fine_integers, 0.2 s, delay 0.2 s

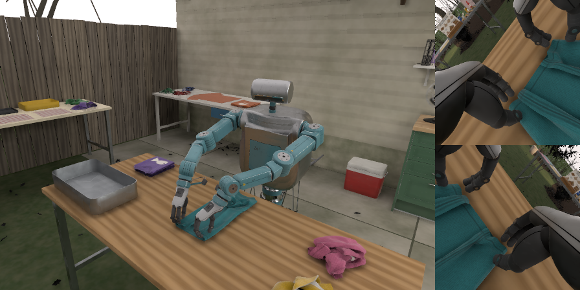R 728 -77 836, 0 0 -100, 96 29 0, 26, tips 15 27 125, 21 68 125, 4 68 125. L 730 67 837, 0 0 -100, -94 33 0, 28, tips 15 -25 124, 21 -68 125, 4 -68 125. Base. Camera 1467 705 1576, -74 -58 -34, -63 78 2
72829,-7699,83649,-18678,-25202,0,2608,1533,2676,12453,2100,6754,12512,418,6814,12505,73031,6736,83661,18174,-25562,17,2795,1516,-2536,12446,2133,-6821,12547,405,-6840,12522,0,0,0

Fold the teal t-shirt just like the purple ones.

73039,-7615,81411,-18719,-25253,-40,2753,1531,2550,12449,2101,6887,12513,414,6855,12463,72953,6641,81491,18204,-25560,31,2815,1505,-2500,12412,2136,-6812,12549,402,-6828,12525,6,17,-1
